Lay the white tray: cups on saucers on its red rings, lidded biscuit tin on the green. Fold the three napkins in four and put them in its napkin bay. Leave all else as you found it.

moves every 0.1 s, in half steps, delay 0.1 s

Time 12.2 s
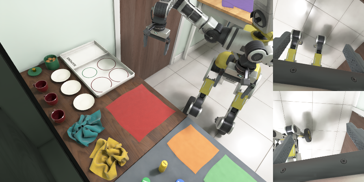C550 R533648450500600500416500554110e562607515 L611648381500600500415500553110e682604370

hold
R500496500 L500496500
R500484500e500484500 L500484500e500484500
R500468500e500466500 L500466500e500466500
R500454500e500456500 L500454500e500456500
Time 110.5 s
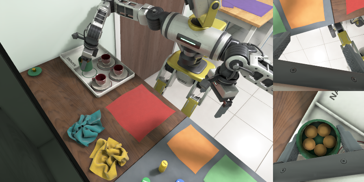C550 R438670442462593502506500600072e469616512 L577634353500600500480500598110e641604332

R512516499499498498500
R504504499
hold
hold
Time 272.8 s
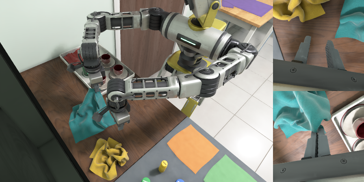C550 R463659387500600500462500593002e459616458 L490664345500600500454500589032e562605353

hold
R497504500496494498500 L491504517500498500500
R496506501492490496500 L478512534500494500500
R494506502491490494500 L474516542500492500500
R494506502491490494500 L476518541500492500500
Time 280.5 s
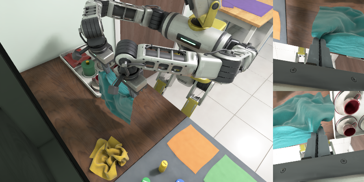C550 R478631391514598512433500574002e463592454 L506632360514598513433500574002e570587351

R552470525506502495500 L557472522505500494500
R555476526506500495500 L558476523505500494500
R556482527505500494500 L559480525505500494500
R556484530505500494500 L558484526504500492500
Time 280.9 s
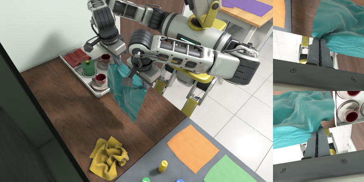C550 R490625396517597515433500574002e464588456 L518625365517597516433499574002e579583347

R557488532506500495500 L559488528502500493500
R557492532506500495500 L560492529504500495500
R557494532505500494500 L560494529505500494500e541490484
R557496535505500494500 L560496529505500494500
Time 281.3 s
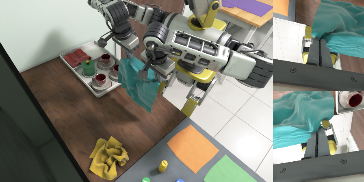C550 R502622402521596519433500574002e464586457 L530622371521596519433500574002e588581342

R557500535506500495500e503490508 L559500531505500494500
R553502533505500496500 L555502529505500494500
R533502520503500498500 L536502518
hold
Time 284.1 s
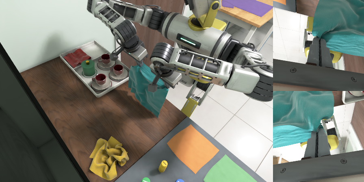C550 R512637406530592526433501574002e462593456 L540636375529591528433499574002e592588337

R470536477506500495500 L473536475505500494500
R470534477505500496500 L472534473504502495500
R470532477505500496500e501514484 L473532471504502495500
R469530476505500496500 L472530473504500495500
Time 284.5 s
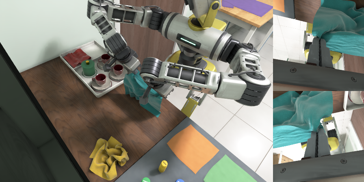C550 R506644401534589530433501574002e462598452 L534643370534589531433499574002e586594337

R469528476505498496500 L472530473504500495500
R469528476505498496500 L473530471501500494500
R468528474505500496500 L470528470501500494500
R466526476503500498500 L471526472502500496500
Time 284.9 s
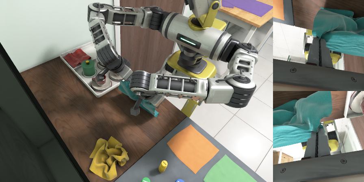C550 R500649396537587533433500574002e463601447 L528649364537587534433499574002e580599339

R466524476503500498500 L470526470502500496500
R467524473 L470524470
R464522472 L468522469
R465520474 L467520467
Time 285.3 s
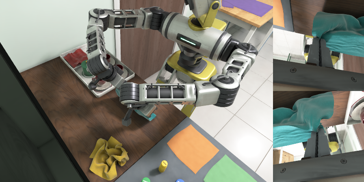C550 R493654389540585535433501574002e464605442 L521654358539585536433500574002e572604344

R466518476 L470518470
R473514481 L477514477499500498500
R481508489 L485508484
R486506491 L490510487500502497500e474504532
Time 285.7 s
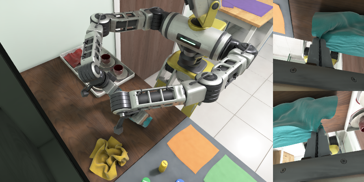C550 R487657384540585535433501574002e466607437 L515657353539585536433499574002e564608351

R486506491 L498516491502500493500e474502538
R486508491 L497514490e470504546
R487508493 L485500484495500504500e471504545
L486492488
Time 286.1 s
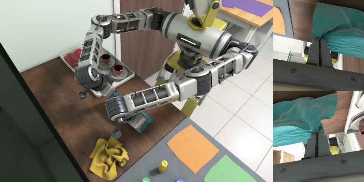C550 R485658381540585535433501574002e468607434 L514659351541583538432500574002e557609359

L494496495495502504500
hold
R497504502
hold
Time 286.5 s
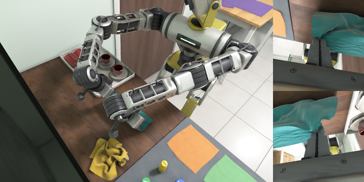C550 R484658381539585535433501574002e468608434 L512658350539585536433500574002e555608362

hold
hold
R496510505496498505500 L503514500495496504500
R496518508493494510500e491490522 L504520509490494507500
R496520511491494512500 L505518514489494511500
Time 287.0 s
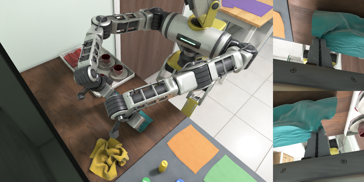C550 R484659381537587533432501573002e468608434 L512660350537586535432500573002e557606359

R497522512488494514500 L507520515487494513500e545454463
R498528517485492517500 L510526520484492515500e550460460
R500530520483492518500 L514528525482492519500e551462461
R503530523483492518500 L516528528481492517500e546472468
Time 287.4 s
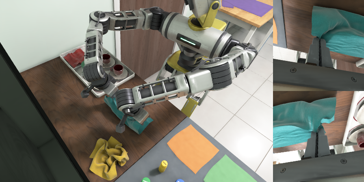C550 R484664384526593526428500570002e465606440 L514664355526593527428500569002e567595351

R505528524485492517500 L515528526482494516500e538484474
R507530522484494515500 L515528523484494515500e533490477
R507530520484496515500 L516528521485496514500e525492483
R507532520485498514500 L515530519485498514500e517488492
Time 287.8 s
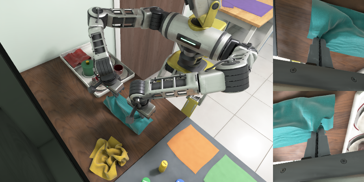C550 R485670388514598515425501566002e461605449 L517670361514598516425500566002e576590345

R508532517487498513500 L513532517484498512500
R508534517487498513500 L514534515486498511500
R505528514490498510500 L511528511489498509500
R503516508 L506516505
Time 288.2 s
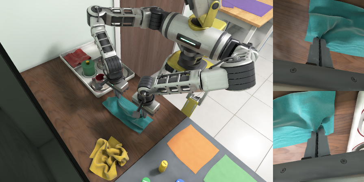C550 R487676392505600505424501565002e460607454 L520676365505600506424500565002e578587345

hold
hold
hold
R503516508495502506500 L508516507495502504500
R510528513492504509500 L515530513490504507500
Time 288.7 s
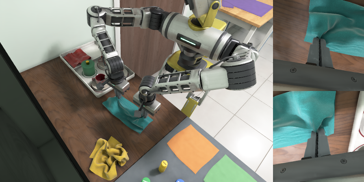C550 R488677392504600504424501564002e459607455 L520677365503600505424500565002e578587345

R511532514 L517532515
R506528511498502501500 L511528511
R502520506 L506520505
hold
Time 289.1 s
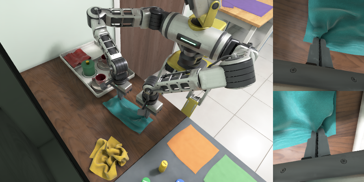C550 R490683394501600500425501566002e459610457 L522683368500600501425499566002e577587346

hold
hold
R498506501 L502508499
R498510501 L502512499e498512497
R498514501 L502514499e500516493
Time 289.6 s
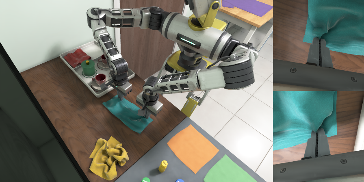C550 R490684394501600500425501566002e459610457 L523684368500600501425499566002e577587345

R498512501501500502506 L503512498497500500510e501518492
R497508502 L505508496497500500506e502510493
R495504504498500501507 L506506495500500500508e502506496
R495502506 L505502496
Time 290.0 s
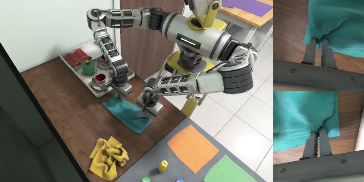C550 R490686395500600500425500566007e459611457 L523686368500600500425500566010e577590344

R495502506500500500507 L505502496500500500507
R494502505 L504502495
R495502504500500500506 L504502495500500500507
R495502504 L506502495
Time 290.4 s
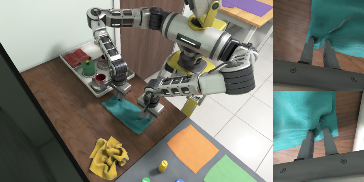C550 R488686396500600500425500566020e458611459 L524686367500600500425500566020e578590343

R495502504500500500507 L506502495500500500506
R494502505 L506502495
R495500506 L505498496
R496488505 L503486498
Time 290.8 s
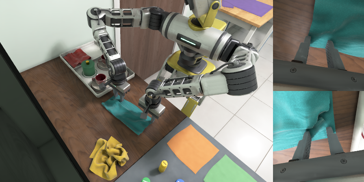C550 R487686397500600499425500566033e458611460 L525686366499600500425500566033e580590342

R498474501 L500474500
R500466497 L500466500
R502468499 L499466498
R500480500 L500480500
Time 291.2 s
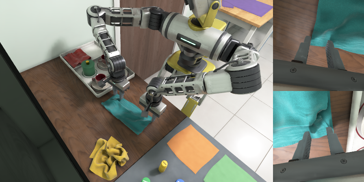C550 R487682397500600500425500566033e458609461 L526682366500600500425500566033e582587342

L500494500
hold
hold
R507488487500500500506e503488485 L505478484499502498500
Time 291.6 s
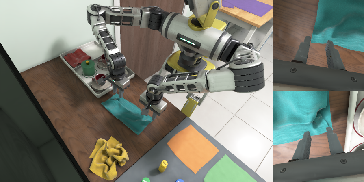C550 R487679397500600500425500566033e458608462 L526679366500600500425500566033e583586342

R518478474500500500511e507480470 L512458466499506498500
R522480466 L510450454500506500500
R523490465500500500505 L505454454501506502500e536484490
R525498463 L497458450500506500500
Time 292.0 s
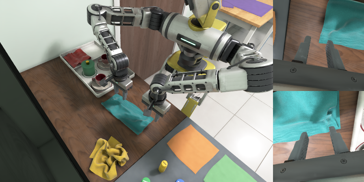C550 R491676392500600500425500566049e459606456 L528670358500600500427500569033e589584340

R526504465500498500505 L491462446499506498500
R525508463 L485468444502506499500
R525510463500500500506 L479472443500506500500
R524514466 L475478444500506500500
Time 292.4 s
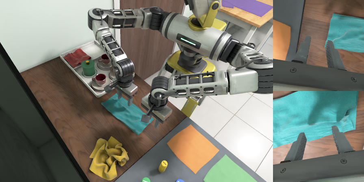C550 R496676384500600500424500565060e462606447 L525662346500600500431500572033e593583339

R524516469 L473482448500506500500e484508502
R514520479 L478486461
R506522491 L487486477
R502524499 L491488484
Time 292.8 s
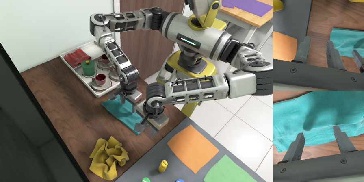C550 R500680378500600500425500566060e465608439 L521658336500600500433500574033e590585339

R502524499 L492490486
R502520499 L494494492
R500514500
R500512500 L500500500
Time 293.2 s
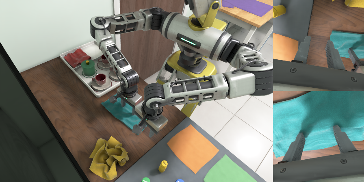C550 R501685378500600500425500566060e465611438 L519656334500600500433500574033e589585339

R500510500
R500506500
hold
hold
R500504500500500500492
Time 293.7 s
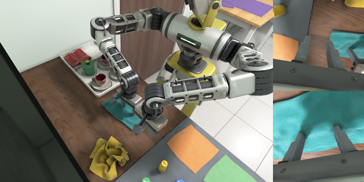C550 R501686378500600500425500566060e465612438 L519656334500600500433500574033e589585339

hold
hold
hold
R502504499500500500494
hold
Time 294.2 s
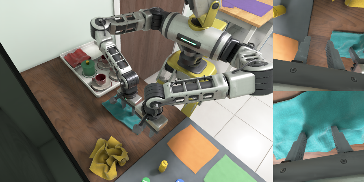C550 R501686378500600500425500566052e465612438 L519656334500600500433500574033e589585339

hold
hold
R502504499502500499494
hold
hold
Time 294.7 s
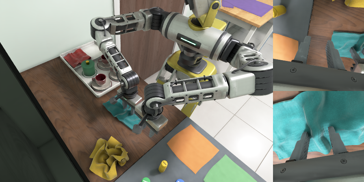C550 R501686377500600500425500566040e466612437 L519656334500600500433500574033e589585339

hold
R500504500500500500494
R502504499
hold
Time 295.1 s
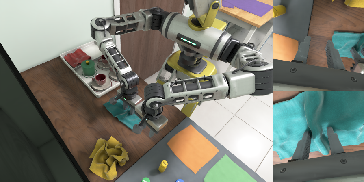C550 R501686377500600500425500566034e466612437 L519656334500600500433500574033e589585339

hold
R501504502500498500495
hold
R503504500500500500500
R502504499500500500493
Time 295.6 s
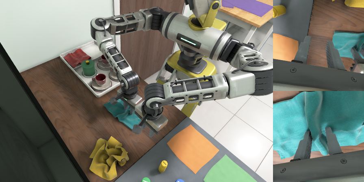C550 R501686377500600500424500565029e466612437 L519656334500600500433500574033e589585339

hold
hold
R501504502500500500494
R503504500
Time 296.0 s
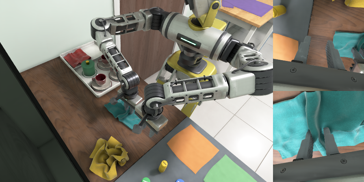C550 R501686377500600500424500565022e466612437 L519656334500600500433500574033e589585339

hold
hold
R500504500502500499494
R502504499
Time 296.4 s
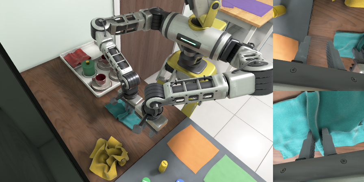C550 R501686377500600500425500566011e466612437 L519656334500600500433500574033e589585339

hold
hold
R501504502500500500495
R503504500500500500495
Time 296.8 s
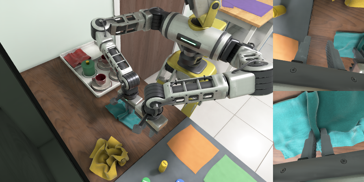C550 R502686377500600500425500566008e466612437 L519656334500600500433500574033e589585339

hold
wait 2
R502494499
R502484499
R500478500
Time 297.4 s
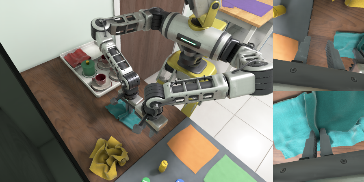C550 R502686377500600500425500566008e466612436 L519657334500600500433500574033e589585339

R500476503
R500476500e500484503
R500474500e501478502
R500466500500504500500
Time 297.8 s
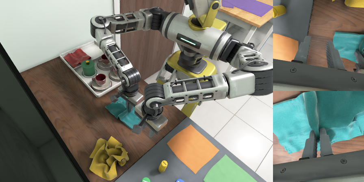C550 R502681377500600500425500566008e466609437 L519656334500600500433500574033e589585339

R498456501500508500500
R498450501500510500500
R498450501500512500500
R498450501500512500500
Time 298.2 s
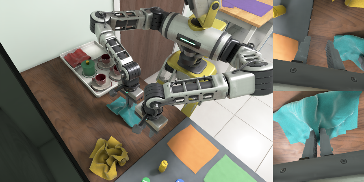C550 R502672377500600500428500569008e466604438 L519656334500600500433500574033e589585339

R498450504500512500500
R500450503500510500500
R498452501500510500500
R498450501500512500500
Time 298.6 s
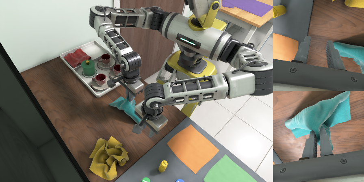C550 R501661378500600500434500575008e466599440 L519656334500600500433500574033e589585339

R498454501500510500500e505472506
R498472501500506500500
R500492500
hold
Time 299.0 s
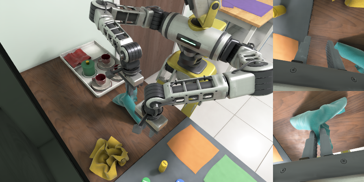C550 R501652378500600499440500580008e467594442 L519656334500600500433500574033e589585339

hold
hold
hold
R500500500
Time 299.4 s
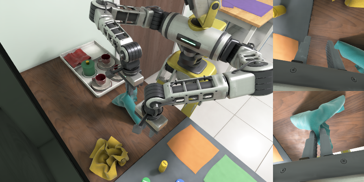C550 R501652378500600499440500580008e467594442 L519656334500600500433500574033e589585339

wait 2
L502500499501514504500
L504500499502530509500
L506500498501534512500
L506498498501534512500
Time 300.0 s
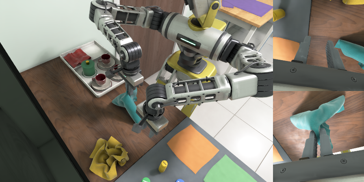C550 R501652378500600499440500580008e467594442 L520657334497600501441498581033e592586338

L506498498501534512500e526504488
L504498499501534512500
L504498499501534512500
L504500499503536510500
